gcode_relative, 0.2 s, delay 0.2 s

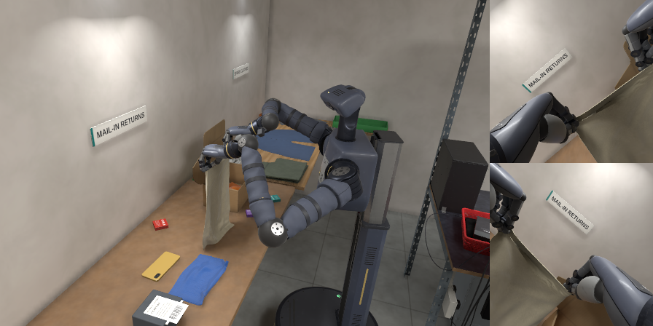R 531 -34 1168, 42 -1 -91, 91 -1 42, 0, tips 14 49 124, 23 49 125, 2 49 126, -12 46 122, -28 49 110. L 576 158 1167, 39 -15 -91, -85 33 -42, 0, tips 13 -46 123, 21 -50 126, 2 -47 125, -12 -47 122, -28 -49 109. Base. Camera 305 1367 1742, 10 -91 -41, -99 -12 3

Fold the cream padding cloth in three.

T1 G91 G1 X11.0 Y-3.1 Z-7.0 A-0.1 B0.6 C0.0 S0.2
T2 G91 G1 X11.2 Y-2.3 Z-7.1
